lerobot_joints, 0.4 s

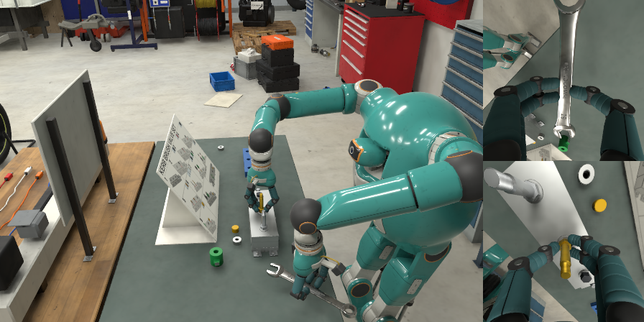R joints 93 29 -68 81 -93 93 -73, 483 3 80, 0 1 -100, 80 -59 -1, 11, tips 0 -14 145, 12 15 146, -12 14 147. L joints 117 79 -120 89 -58 73 56, 461 375 103, -11 -9 -99, 79 59 -14, 12, tips 0 17 130, 12 -13 131, -12 -12 131. Torso joints 478. Base. Camera 732 1007 830, -16 -86 -49, -98 20 -4
{"right_j1.pos": 93.2, "right_j2.pos": 29.5, "right_j3.pos": -67.9, "right_j4.pos": 81.3, "right_j5.pos": -93.0, "right_j6.pos": 93.4, "right_j7.pos": -73.2, "right_grip.pos": 9, "right_thumb_x.pos": 0.0, "right_thumb_y.pos": -13.9, "right_thumb_z.pos": 145.4, "right_index_x.pos": 11.5, "right_index_y.pos": 14.6, "right_index_z.pos": 146.4, "right_middle_x.pos": -11.5, "right_middle_y.pos": 14.1, "right_middle_z.pos": 146.5, "left_j1.pos": 116.5, "left_j2.pos": 79.4, "left_j3.pos": -120.2, "left_j4.pos": 89.4, "left_j5.pos": -57.6, "left_j6.pos": 72.6, "left_j7.pos": 56.1, "left_grip.pos": 10, "left_thumb_x.pos": 0.0, "left_thumb_y.pos": 17.0, "left_thumb_z.pos": 129.9, "left_index_x.pos": 11.5, "left_index_y.pos": -12.5, "left_index_z.pos": 131.2, "left_middle_x.pos": -11.5, "left_middle_y.pos": -12.5, "left_middle_z.pos": 131.2, "t1.pos": 477.8, "forward.pos": 0.0, "left.pos": 0.0, "turn_left.pos": 0.0}

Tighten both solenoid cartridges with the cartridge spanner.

{"right_j1.pos": 92.1, "right_j2.pos": 29.0, "right_j3.pos": -66.0, "right_j4.pos": 81.1, "right_j5.pos": -94.6, "right_j6.pos": 94.7, "right_j7.pos": -35.4, "right_grip.pos": 0, "right_thumb_x.pos": 0.0, "right_thumb_y.pos": -4.1, "right_thumb_z.pos": 141.7, "right_index_x.pos": 11.5, "right_index_y.pos": 7.7, "right_index_z.pos": 143.7, "right_middle_x.pos": -11.5, "right_middle_y.pos": 7.3, "right_middle_z.pos": 143.8, "left_j1.pos": 116.6, "left_j2.pos": 79.4, "left_j3.pos": -120.2, "left_j4.pos": 89.4, "left_j5.pos": -57.6, "left_j6.pos": 72.6, "left_j7.pos": 56.2, "left_grip.pos": 0, "left_thumb_x.pos": 0.0, "left_thumb_y.pos": 3.8, "left_thumb_z.pos": 121.6, "left_index_x.pos": 11.5, "left_index_y.pos": 2.4, "left_index_z.pos": 121.3, "left_middle_x.pos": -11.5, "left_middle_y.pos": -1.4, "left_middle_z.pos": 125.1, "t1.pos": 477.9, "forward.pos": 0.0, "left.pos": 0.0, "turn_left.pos": 0.0}
